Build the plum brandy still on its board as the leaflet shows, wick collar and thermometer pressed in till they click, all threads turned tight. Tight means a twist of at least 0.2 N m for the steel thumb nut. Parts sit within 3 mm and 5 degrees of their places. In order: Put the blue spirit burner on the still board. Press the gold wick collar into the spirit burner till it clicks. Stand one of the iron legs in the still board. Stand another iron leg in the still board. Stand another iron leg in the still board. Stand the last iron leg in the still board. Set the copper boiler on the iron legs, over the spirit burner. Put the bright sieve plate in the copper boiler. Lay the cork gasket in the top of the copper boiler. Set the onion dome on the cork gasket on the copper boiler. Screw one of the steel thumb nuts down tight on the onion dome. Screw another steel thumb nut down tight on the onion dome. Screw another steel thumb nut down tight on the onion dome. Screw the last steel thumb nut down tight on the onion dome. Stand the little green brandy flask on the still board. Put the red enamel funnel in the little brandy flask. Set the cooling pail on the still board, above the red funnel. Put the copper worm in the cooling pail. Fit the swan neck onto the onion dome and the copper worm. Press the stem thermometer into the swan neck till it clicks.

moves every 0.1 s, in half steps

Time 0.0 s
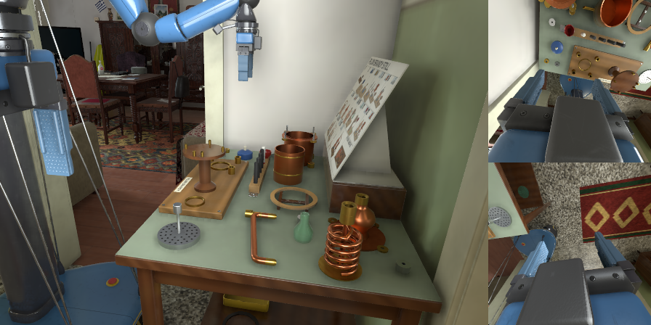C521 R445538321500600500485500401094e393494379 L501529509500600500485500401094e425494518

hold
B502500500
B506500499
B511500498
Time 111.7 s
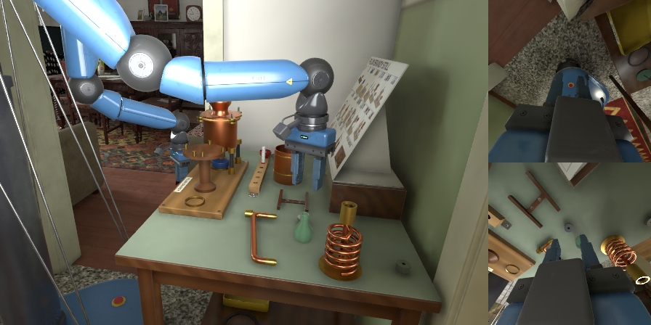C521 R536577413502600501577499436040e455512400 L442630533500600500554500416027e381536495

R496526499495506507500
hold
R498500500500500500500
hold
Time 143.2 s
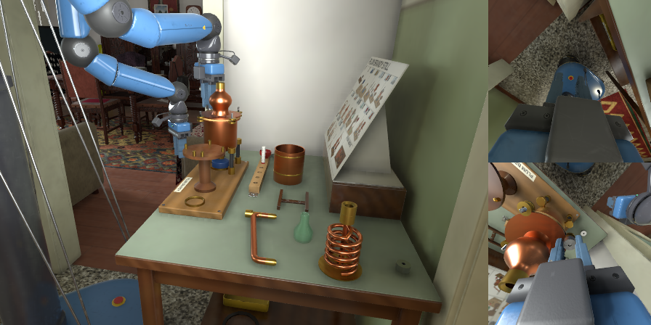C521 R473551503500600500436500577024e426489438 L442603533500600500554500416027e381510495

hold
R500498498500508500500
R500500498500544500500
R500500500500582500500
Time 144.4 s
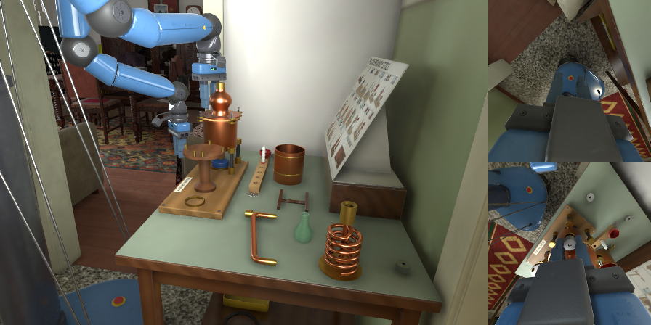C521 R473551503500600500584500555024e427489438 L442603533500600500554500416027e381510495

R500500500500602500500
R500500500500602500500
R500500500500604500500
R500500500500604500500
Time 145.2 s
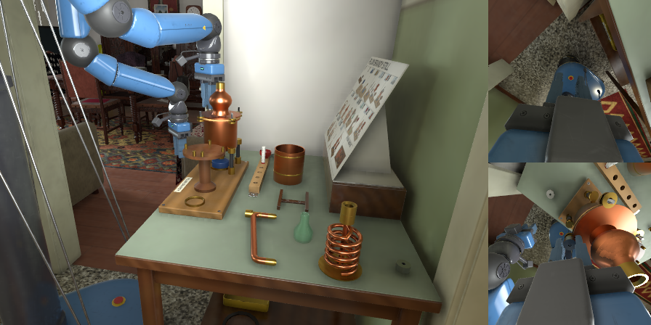C521 R473551503500600500556500417024e427489438 L442603533500600500554500416027e381510495

R500500500500604500500
R498500500500598500500
R498500498500562500500
R500500498
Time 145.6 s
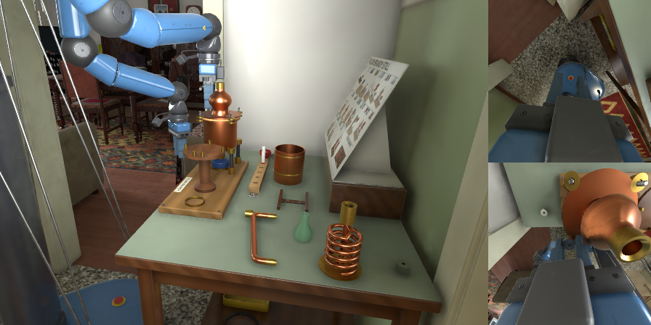C521 R473551503500600500496500400024e426489438 L442603533500600500554500416027e381510495

hold
hold
R500500498500508500500
R500500498500544500500
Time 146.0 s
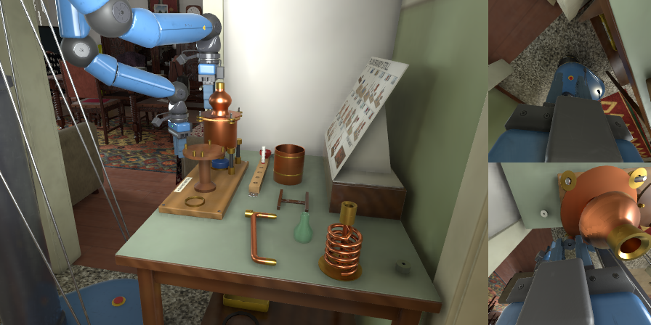C521 R473551503500600500493500400024e427489438 L442603534500600500554500416027e381510495

R500500498500576500500
R500500498500558500500
R500500498498522500500
hold
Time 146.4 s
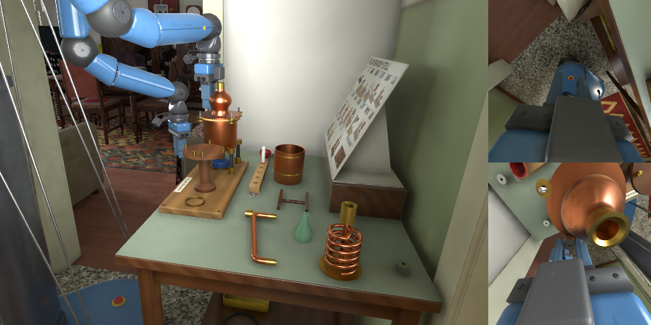C521 R473551503500600500457500410024e427489438 L442603533500600500554500416027e381510495

R498500498500500500500
hold
hold
R500500500
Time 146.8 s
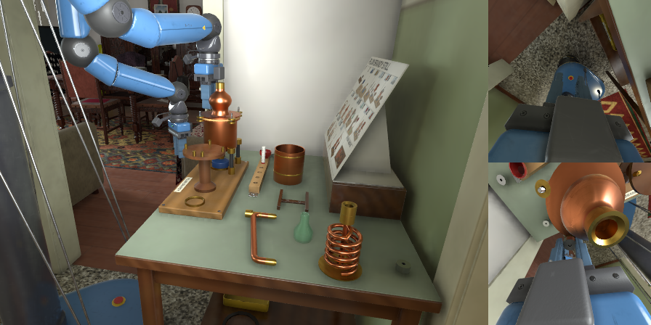C521 R473551503500600500457500410024e426489438 L442603533500600500554500416027e381510495

hold
hold
hold
hold
R500498500500500500510
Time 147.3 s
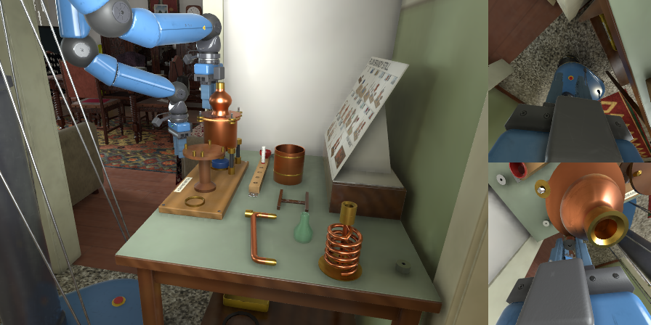C521 R473551503500600500457500410024e426489438 L442603533500600500554500416027e381510495

R500498500500500500506
hold
hold
hold
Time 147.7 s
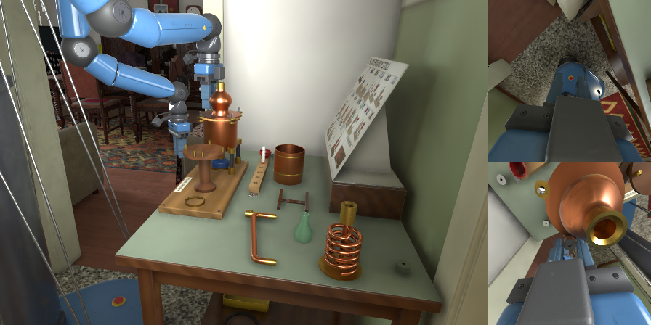C521 R473551503500600500457500410030e426489438 L442603533500600500554500416027e381510495

hold
R500498500
R503484505500498500500
R508464511502496498500 L502498498
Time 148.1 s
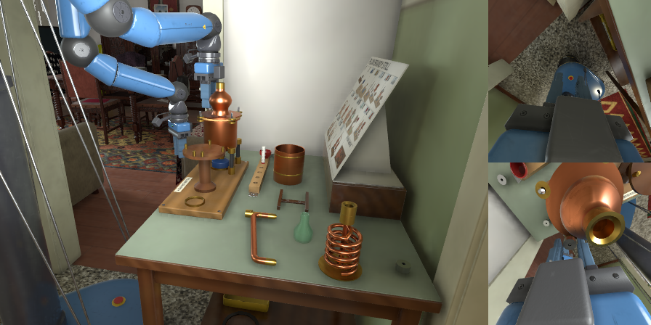C521 R473550503500600500457500410030e427488438 L442603533500600500554500416027e381510495

R531450525505488495500 L515484496500504500500
R556444535505480493500 L531468493500508500513
R575452513503478492500 L560462489500512500500
R586468480499482494500 L585462484500514500500
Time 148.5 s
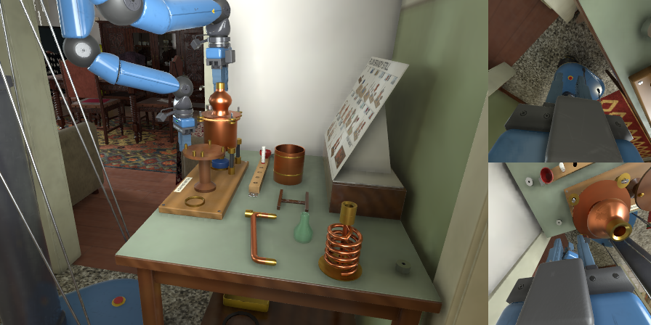C521 R484539508505600503469504405030e433482443 L449598532500600500550500413027e383510497

R586486450496486499500 L600464478500516500500
R579500433494488501500 L601468476500518500500
R566510421492490503500 L596472478500516500500
R557514415493490505500 L586476482500514500500
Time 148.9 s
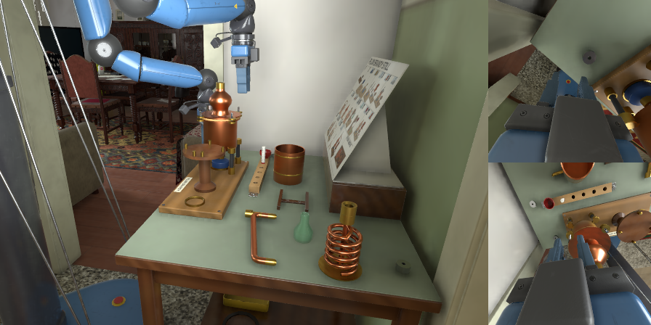C521 R501538494504600499478500402030e442478439 L471591527500600501538501408040e398509502

R550518410493488507500 L565482487498512500500
R544522409495486507500 L542488490498508500500
R540524409497482510500 L521494495
R536526408497480510500
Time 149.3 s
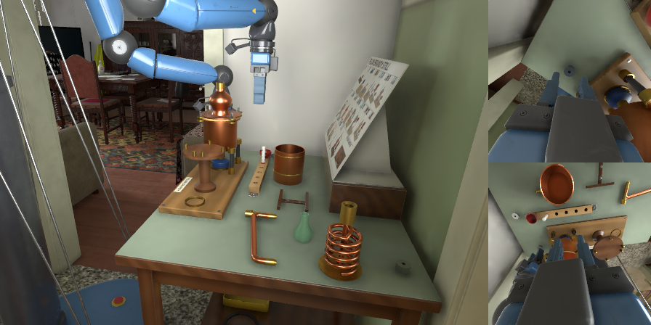C521 R512543474498600496490495401030e448479430 L481588525500600500533500405040e407507504

R536524406499478506500 L500498500
R536524406503474505500 L500498500
R538520409506472503500
R542516409504470501500
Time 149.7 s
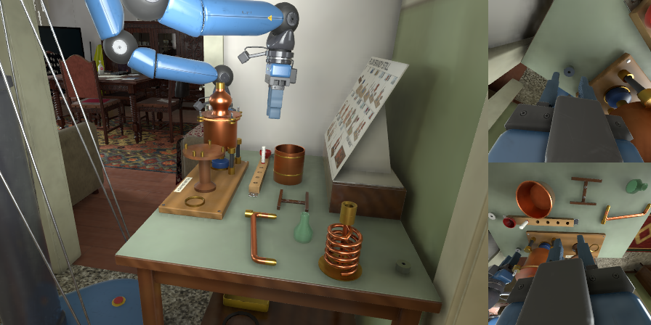C521 R520548454494600497509497400030e452481420 L481588525500600500533500405040e407507504

R543512415505470497500
R543506426505474493500
R535502442503480492500
R524500461501486494500
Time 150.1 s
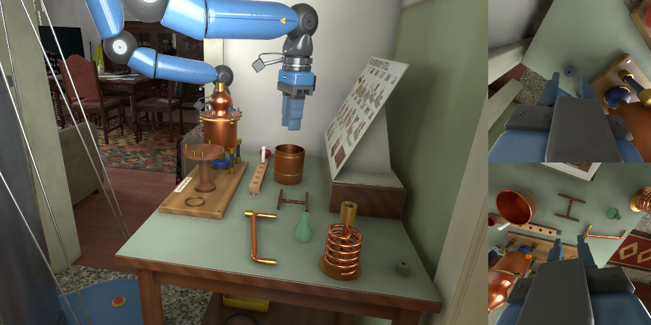C521 R529550438498600500528500404030e455482412 L481588525500600500533500406040e407507504

R511500479
R503498494
hold
hold
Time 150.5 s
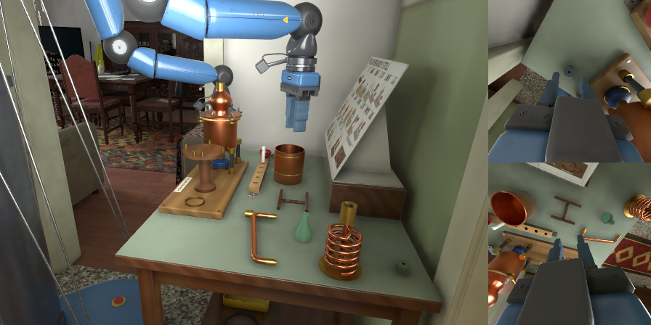C521 R530550435500600499531500405030e455482411 L481588525500600500533500406040e407507504

R500500500 L500524500
L500548500
L500550502
L500538502
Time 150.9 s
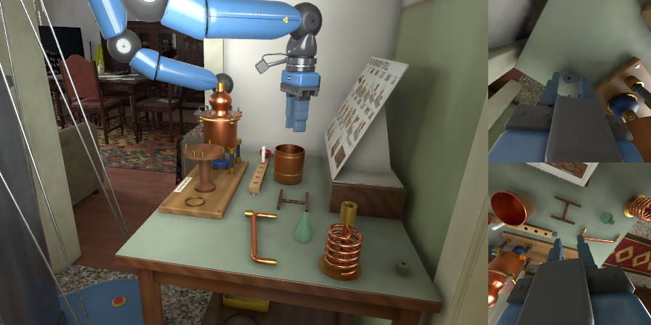C521 R530550435500600499531499405030e455482411 L481596525500600500533500406040e410506505

L500522500
hold
hold
L498498500500500498460
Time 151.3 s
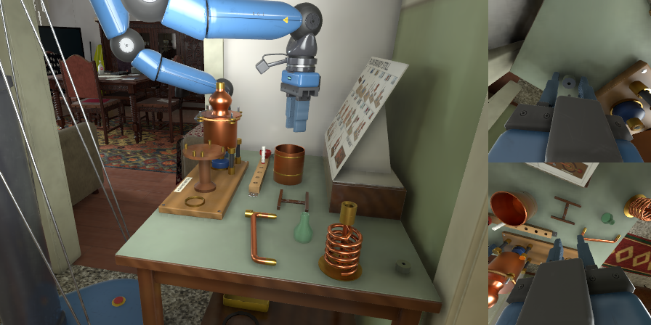C521 R530550435500600499531499405030e455482411 L482599525500600500533500406040e412506505

hold
L498500500500500500500
hold
hold
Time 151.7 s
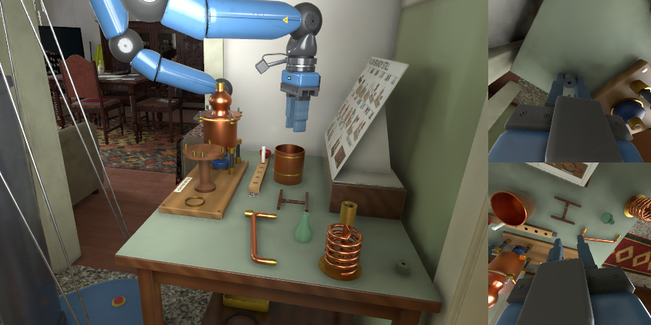C521 R530550435500600499531499405030e455482411 L481599525501600500533500406024e411506505

hold
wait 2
L509478505500496502500
L519452511501492506500
L532430517501484510500
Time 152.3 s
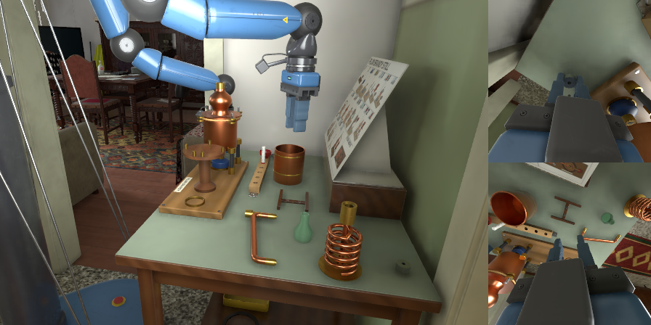C521 R530550435500600499531499405030e455482411 L483594526499600500536501407024e413506506

L540414518502472512500
L545404513504458513500
L545402499504446511500
L545406480507432505500
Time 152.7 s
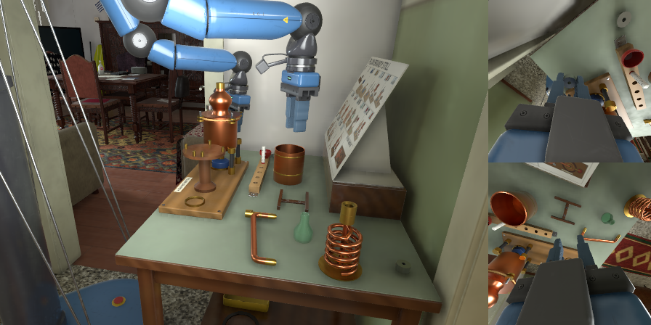C521 R530550435500600499531499405030e455482411 L493574529490599501562507422024e422502508

L546412462510422501500
L544422446510416498500
L540432433511414494500
L535440424511412492500
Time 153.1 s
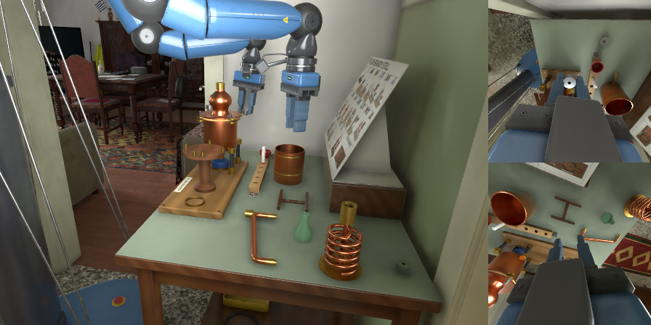C521 R530550435500600499531499405030e455482411 L502556518491600503596510473024e429499504

L530446418510412489500
L521452410506414487500
L508458406504414486500
L486466403502412488500
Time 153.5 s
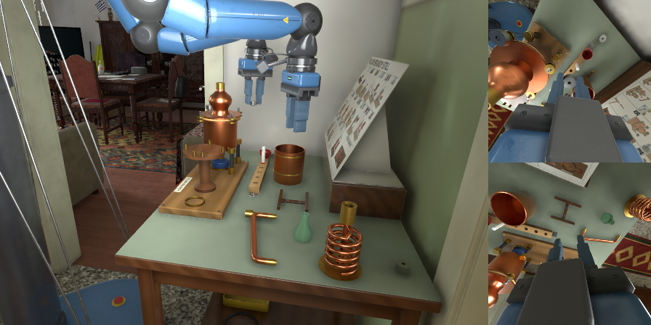C521 R531550435500600499531499405030e455482411 L507546498497600505593501537024e429499497

L468476404499412490500
L450490416497422493500
L440502430494434499500
L446508454494450501500
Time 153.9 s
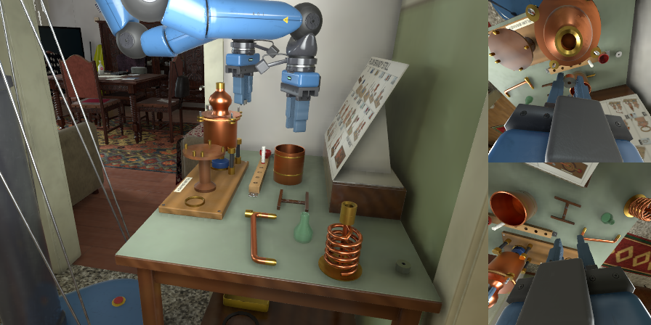C521 R530550435500600499531499405030e455482411 L497543479500600502557498582024e421503492

L461508474496468501500
L479504489498484502500
hold
hold
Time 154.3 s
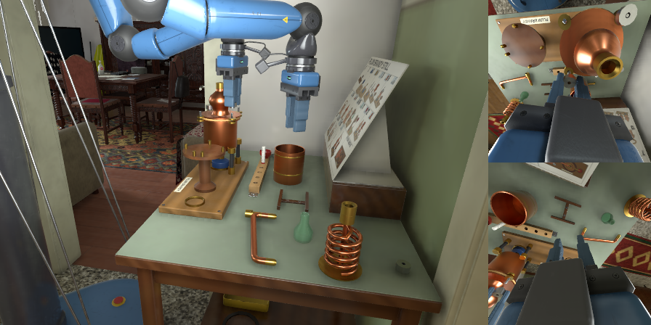C521 R530550435500600499531499405030e455482411 L492544476499600500543500590024e416505492

hold
L498510498
L498520498498500498500
L498522500
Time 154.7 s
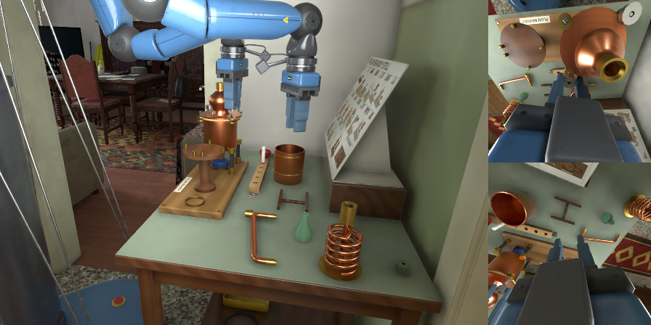C521 R530550435500600499531499405030e455482411 L492546475500600500543500590024e416505492

L498518502
L498518500
L500518500
L500510500
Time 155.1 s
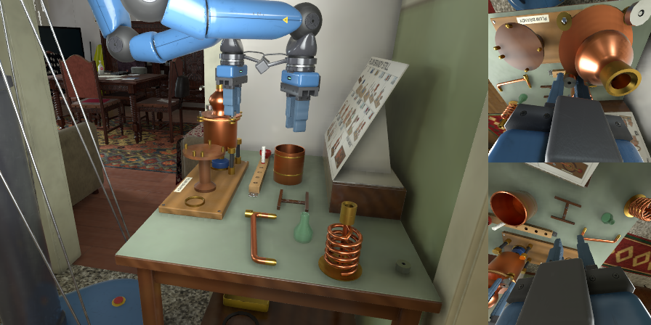C521 R530550435500600499531499405030e455482411 L492551476500600500543500590024e414505492

hold
L500502500
hold
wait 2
L500502500500546500500
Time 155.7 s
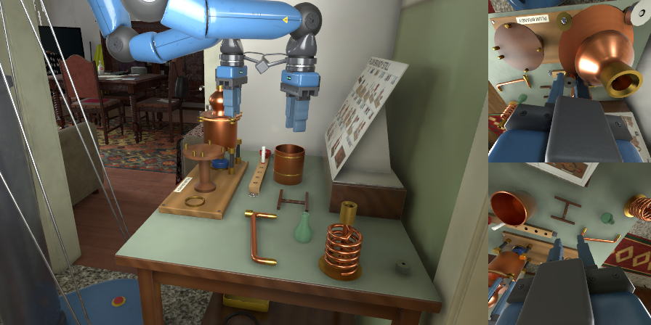C521 R530550435500600499531499405030e455482411 L492551476500600500547500588024e415505492

L500502500500592500500
L500502500500608500500
L500502500500610500500
L500502500500610500500
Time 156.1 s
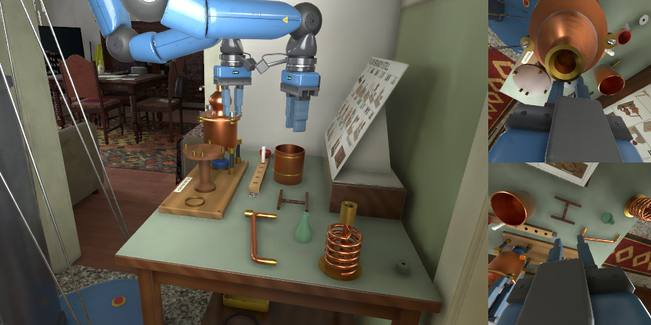C521 R530550435500600499531499405030e455482411 L492551476500600500596500527024e415505492

L500502500500610500500
L500502500500612500500
L500502500500612500500
L500502500500610500500
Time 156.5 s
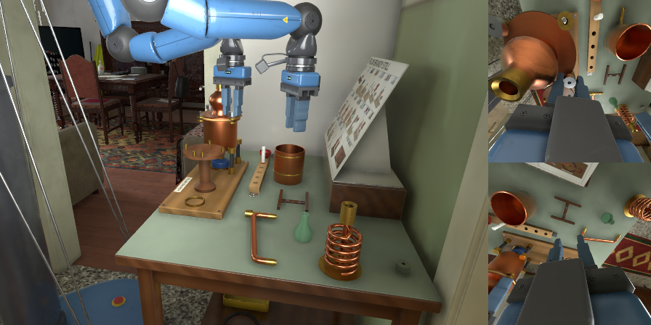C521 R530550435500600499531499405030e455482411 L492551476500600500585500448024e415505492

L500502500498610500500
L500502500500610500500
L500502500500610500500
L500502500500612500500
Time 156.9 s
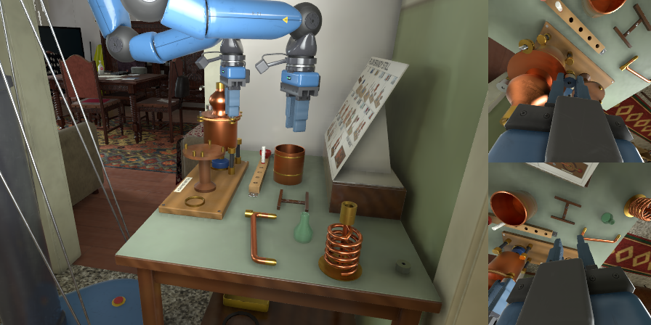C521 R530550435500600499531499405030e455482411 L491551476500600500519500402024e414505492

L500502500500612500500
L500502500498610500500
L500502500500610500500
L500502500500610500500
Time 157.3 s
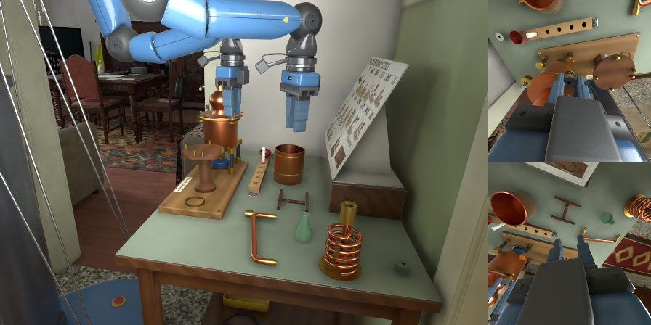C521 R530550435500600499531499405030e455482411 L491551476500600500441500420024e414505492

L502500500500610500500
L500500500500610500500
L500500498500610500500
L500500498500610500500
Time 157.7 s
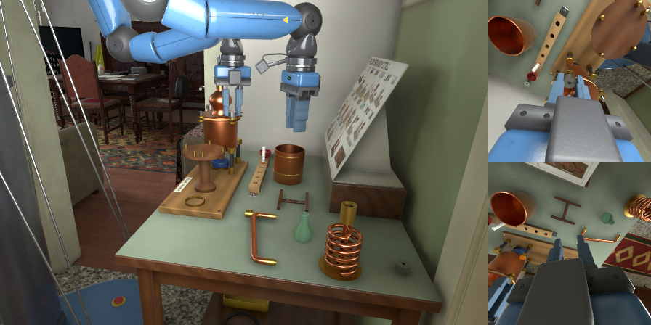C521 R530550435500600499531499405030e455482411 L492551476500600500401500490024e414505492

L500500500500608500500
L500500500500608500500
L500500500498610500500
L500500500498610500500
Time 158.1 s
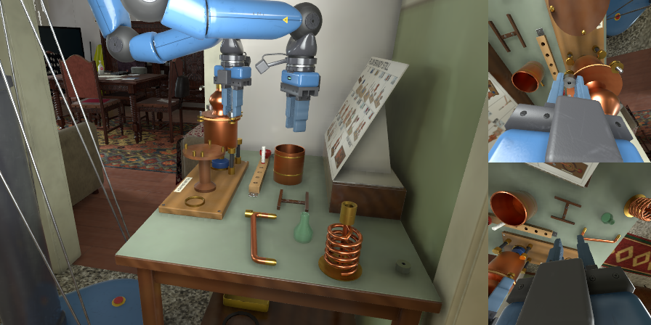C521 R530550435500600499531499405030e455482411 L492551476500600500425500566024e415505492

L500500500500610500500
L500500500500608500500
L500500500500600500500
L500500500500564498500
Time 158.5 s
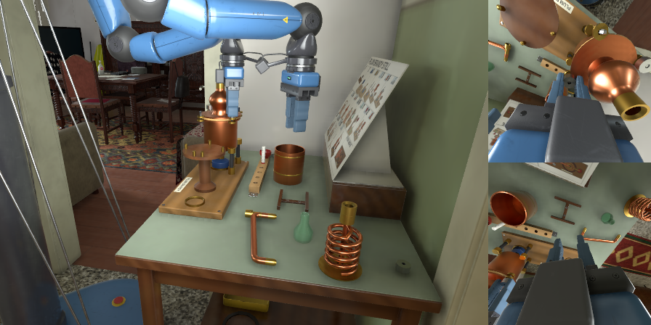C521 R530550435500600499531499405030e455482411 L492551476500600500491500600024e415505492

hold
L500500500500504500500
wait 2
L500500500500500500510
L500500500500500500506
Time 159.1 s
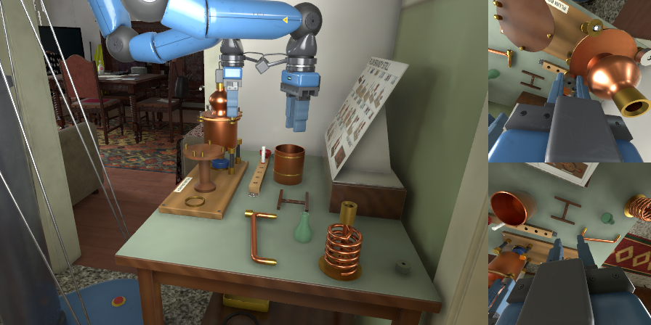C521 R530550435500600499531499405030e455482411 L492551476500600500495500600024e414505492

hold
hold
hold
hold
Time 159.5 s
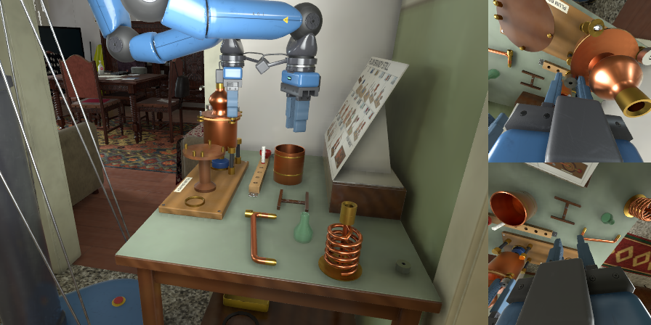C521 R530550435500600499531499405030e455482411 L492551475500600500495500600030e415505492

L498500502500492500500
L498498502504456503500
L500496500508418503500
L500498500508400501500
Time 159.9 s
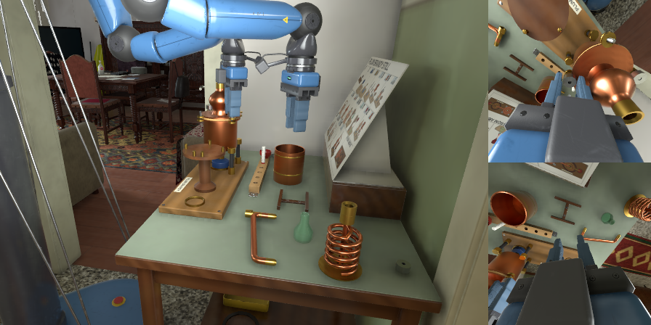C521 R530550435500600499531499405030e455482411 L492550476498600503455496589030e416505492

L498500500508398499500
L500498500507396497500
L500498500505396497500
L500500500503396494500
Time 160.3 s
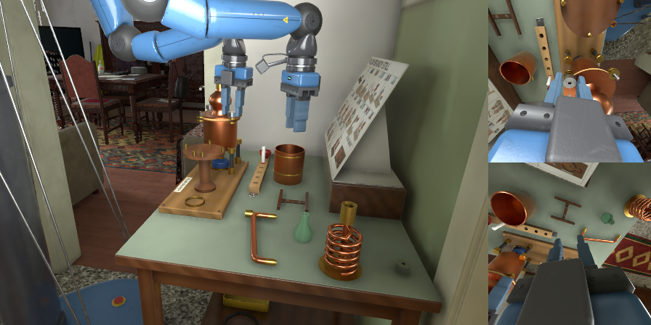C521 R530550435500600499531499405030e455482411 L492550476496600505405495531030e417504491

L500500500503398494500
L500500500503398494500
L500498500503396494500
L500498500503396496500
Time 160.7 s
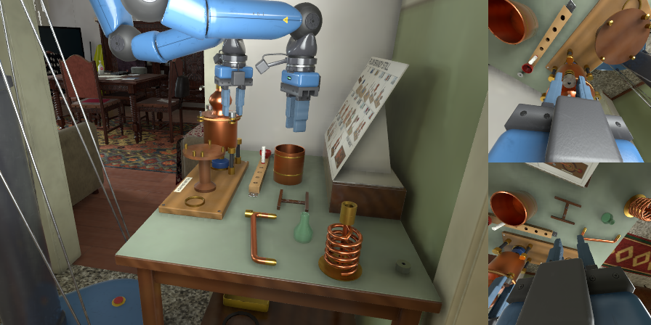C521 R530550435500600499531499405030e455482411 L492550476497600505411499455030e417504491

L500500500503396496500
L500500500505398495500
L498500500505398495500
L498500500503396494500
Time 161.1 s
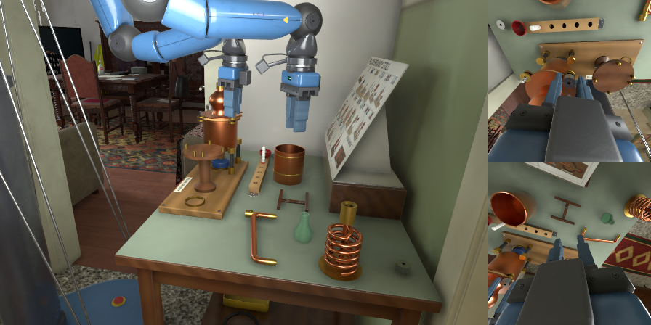C521 R530550435500600499531499405030e455482411 L492551476497600505468504405030e417504491

L498500500503396494500
L500498500503396494500
L500498500503396496500
L500500500503398496500
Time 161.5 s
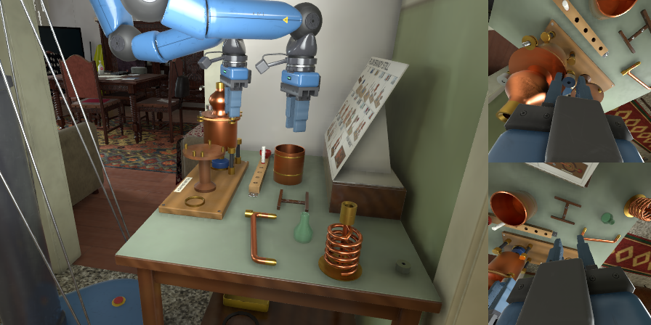C521 R530550435500600499531499405030e455482411 L492550476496600505545506411030e417504491

L500500500503398494500
L500500500503396494500
L498498500499396494500
L500498500495398493500
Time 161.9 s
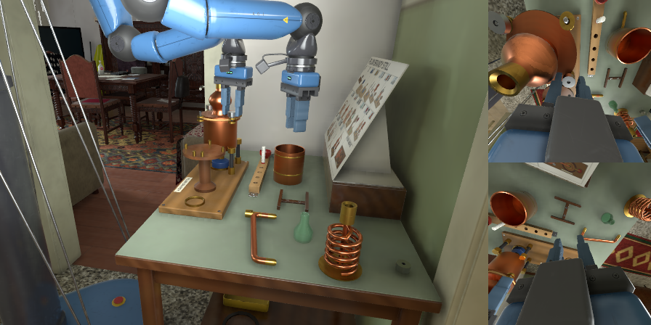C521 R530550435500600499531499405030e455482411 L492550476498600503595503469030e416505491

L500500500495404493500
L498500500497440495500
L498500500498478498500
hold
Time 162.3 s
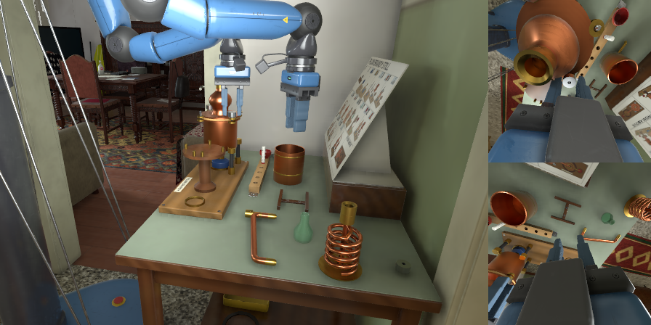C521 R530550435500600499531499405030e455482411 L492551476500600500600500506030e414505492

L500500500500500500470
hold
hold
L500498500
hold
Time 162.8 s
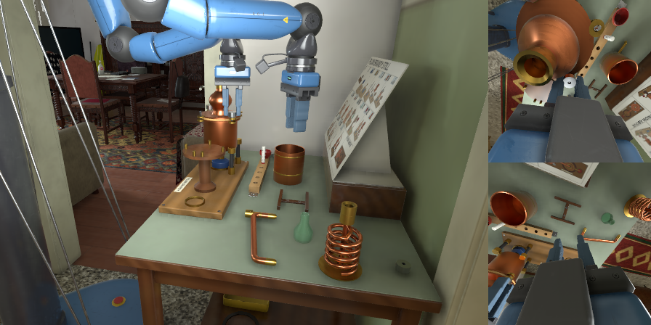C521 R530550435500600499531499405030e455482411 L492551476500600500600500505024e414505492

hold
L500498500500508500500
L500500500500544500500
L500500500500582500500
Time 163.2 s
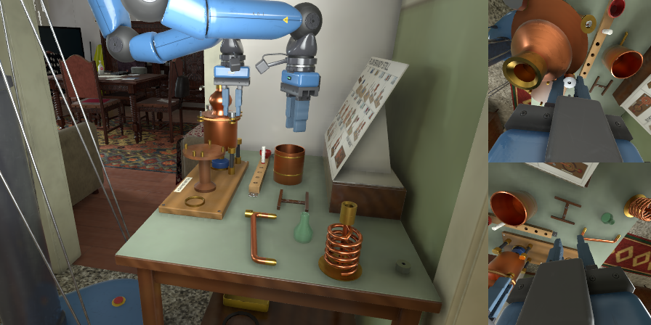C521 R530550435500600499531499405030e455482411 L492551476500600500598500482024e414505492

L500500500500600500500
L500500500500604500500
L500500500500604500500
L500500500500604500500
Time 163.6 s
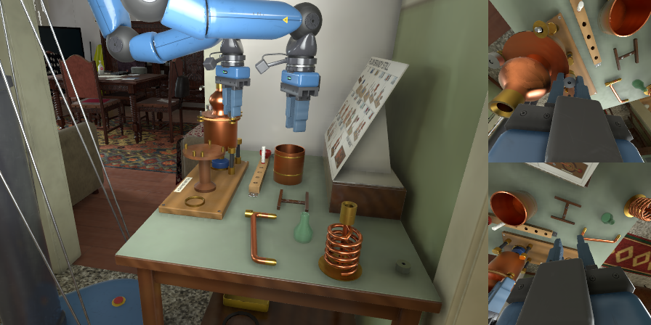C521 R530550435500600499531499405030e455482411 L492551476500600500557500418024e414505492

L500500500500604500500
L500500500500604500500
L500500500500604500500
L500500498498604500500
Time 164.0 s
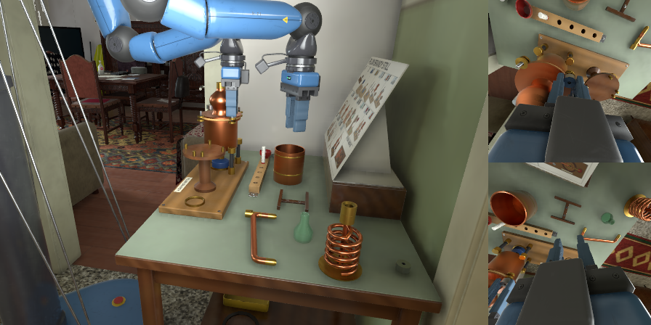C521 R530550435500600499531499405030e455482411 L492551476500600500483500402024e415505492

L500500498498604500500
L500500500500604500500
L500500500500604500500
L500500500500604500500
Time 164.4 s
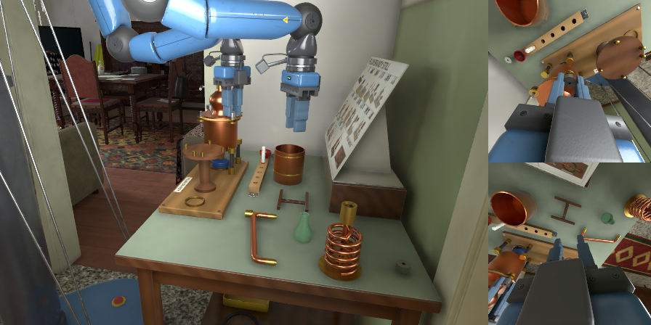C521 R530550435500600499531499405030e455482411 L492551476500600500418500443024e414505492

L500500500500604500500
L500500500500604500500
L500500500500604500500
L500500500500602500500
